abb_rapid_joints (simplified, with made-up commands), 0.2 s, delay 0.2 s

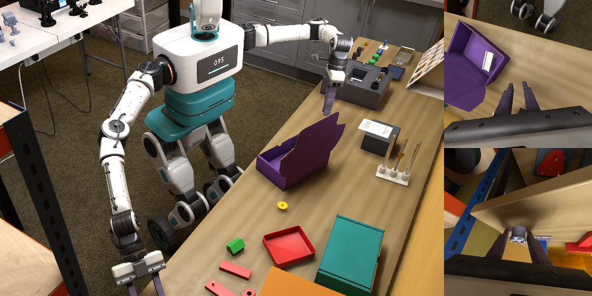R joints 84 59 -107 36 121 -26 -19, 667 -695 21, 73 -22 -65, 28 96 0, 49. L joints 94 58 -76 100 -81 93 -95, 484 254 137, 12 -22 -97, -64 73 -24, 25. Torso joints 280. Base. Camera 1157 -957 1064, -54 53 -65, 68 73 2
T_ROB_R: MoveAbsJ [84.2,59.5,-106.6,36.2,120.5,-26.2,-18.6], v10, fine, tool0;
T_ROB_R: g_MoveTo 49.3;
T_ROB_L: MoveAbsJ [93.8,57.7,-76.2,100.2,-80.5,92.8,-94.6], v10, fine, tool0;
T_ROB_L: g_MoveTo 24.5;
Set_torso [280.0];
Set_base [0.0,0.0,0.0];

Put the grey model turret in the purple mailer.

T_ROB_R: MoveAbsJ [85.6,60.0,-107.4,37.2,119.3,-26.7,-17.3], v30, fine, tool0;
T_ROB_R: g_MoveTo 37.8;
T_ROB_L: MoveAbsJ [93.7,57.7,-76.2,100.3,-80.5,92.8,-94.6], v10, fine, tool0;
